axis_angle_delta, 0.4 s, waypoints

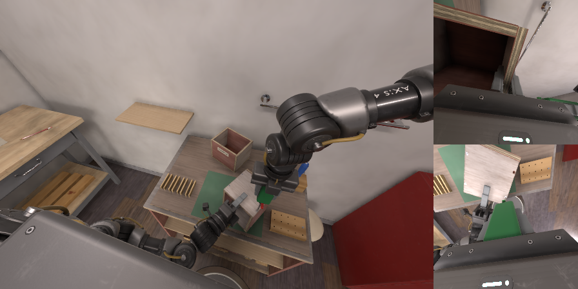R 389 -50 345, 1 0 -100, 4 -100 0, 42. L 431 9 195, 87 -49 0, 0 0 100, 11. Base. Camera 123 24 806, 66 21 -72, 30 -95 0

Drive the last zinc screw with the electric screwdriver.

right position: 0.2 -0.7 1.0; rotation: 0.18 -0.03 -0.98 1.4; gripper: 3.2
left position: 0.0 0.0 -0.1; rotation: 0.19 -0.98 -0.10 0.4; gripper: 0.0
base: 0.0 0.0 0.0
